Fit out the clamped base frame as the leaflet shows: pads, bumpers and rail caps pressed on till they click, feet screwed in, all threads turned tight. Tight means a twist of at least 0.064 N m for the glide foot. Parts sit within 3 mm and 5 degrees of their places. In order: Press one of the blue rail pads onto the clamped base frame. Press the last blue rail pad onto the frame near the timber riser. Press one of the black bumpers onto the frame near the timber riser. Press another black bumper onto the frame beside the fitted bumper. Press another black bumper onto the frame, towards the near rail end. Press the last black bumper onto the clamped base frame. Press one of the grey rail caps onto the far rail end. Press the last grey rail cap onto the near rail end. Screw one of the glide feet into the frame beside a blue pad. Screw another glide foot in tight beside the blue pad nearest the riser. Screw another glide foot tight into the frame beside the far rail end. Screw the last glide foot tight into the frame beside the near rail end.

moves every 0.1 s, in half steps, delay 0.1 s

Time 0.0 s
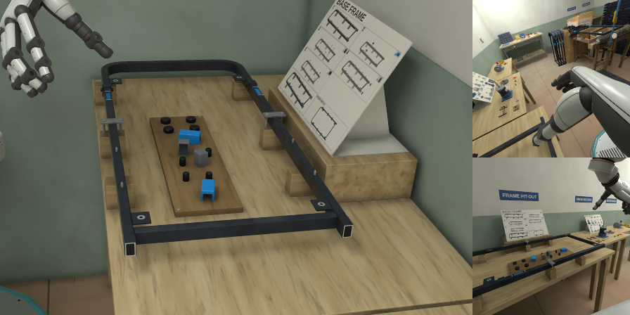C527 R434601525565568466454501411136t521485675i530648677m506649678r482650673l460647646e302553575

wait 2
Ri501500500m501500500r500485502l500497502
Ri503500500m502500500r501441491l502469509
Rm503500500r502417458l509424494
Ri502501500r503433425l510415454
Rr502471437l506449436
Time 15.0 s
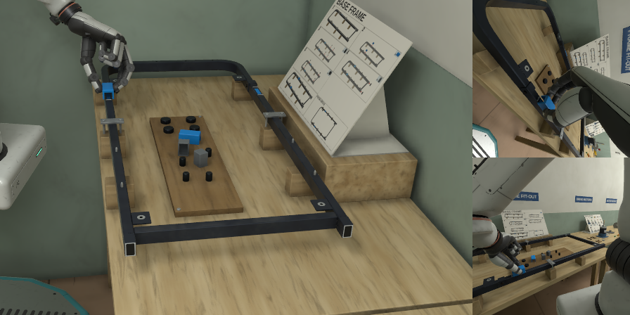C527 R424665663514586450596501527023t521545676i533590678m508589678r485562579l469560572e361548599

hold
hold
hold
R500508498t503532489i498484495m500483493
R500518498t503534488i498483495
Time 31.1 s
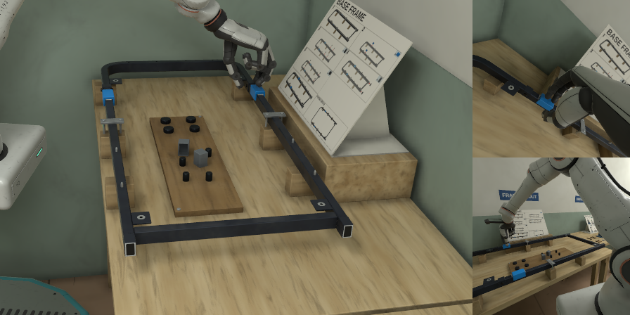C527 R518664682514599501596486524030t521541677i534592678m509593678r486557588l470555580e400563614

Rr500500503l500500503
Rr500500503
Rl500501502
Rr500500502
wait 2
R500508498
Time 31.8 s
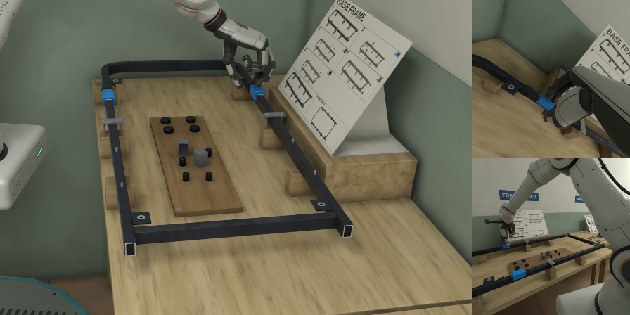C527 R518664682513599501596487524030t521541677i534592678m509593678r486557594l470555584e400563614

R500520498502500500500
R498526498
R496530496
R496542496i500502500
R496550496
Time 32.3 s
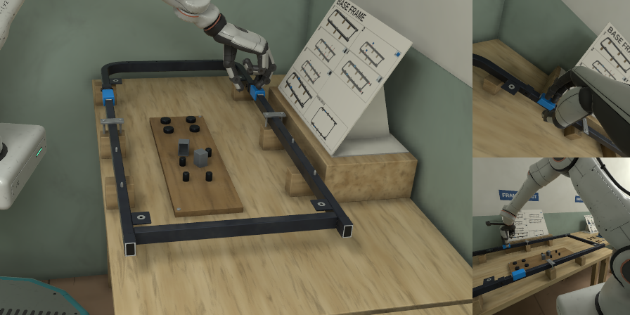C527 R518666683515599503596484524029t521541677i534590677m509591677r486557594l470555584e401563614

R494550496496500506500i500504501m500503502
Ri500505502
hold
Ri500506503m501505504
R492544495t500504500i500505502m501503503
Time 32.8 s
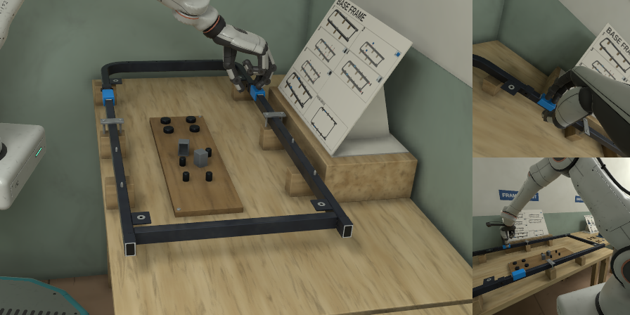C527 R519667683517598504596482524028t521541677i533589676m508590676r486557594l470555584e401564615

R492528495t500505500i501500502m501499502
R493506492495502510500i500499501m501498501
R486482477497510508500i500497501m500497501
R479460457498520506500t500503499i499498499m500498499
R474454442500528504500t501509498i500496499m500497499r500501497l500500498
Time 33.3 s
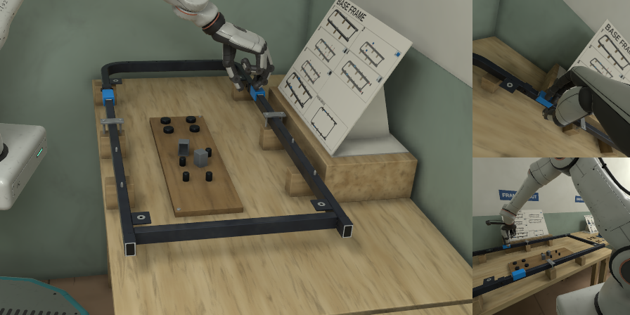C527 R517664680514599502597486519022t521546677i533589678m509589678r486557594l470555584e399563614

R469472428498534504500t500499500i500499500m500499500r500501500l501500500
R467488422498536504500t500497501m500499501r500500501l500500501
R467492422498538504500
R467496420498538504500
R467500422498538504500
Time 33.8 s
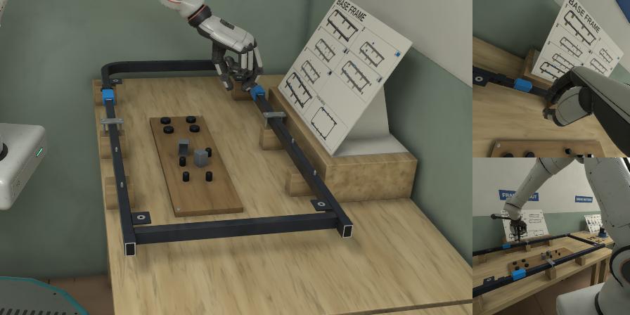C527 R509659660511599499598489486020t521546677i533587678m509588678r486557594l469555585e390556607

R467504420498538504500
R467508420498538504500
R467512420500538504500
R467514420500538504500
R467516420498538504500
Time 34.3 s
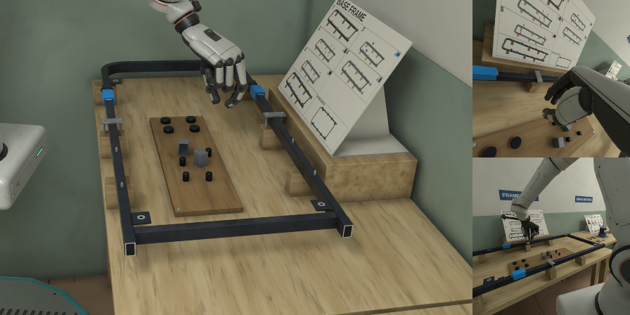C527 R500661638507600497588492453020t521546677i533587678m509588678r486557594l469555585e385553603

R469520424498536504500
R471526428500534504500
R474532436500530504500
R481534459498520502500
R491532481498510502500
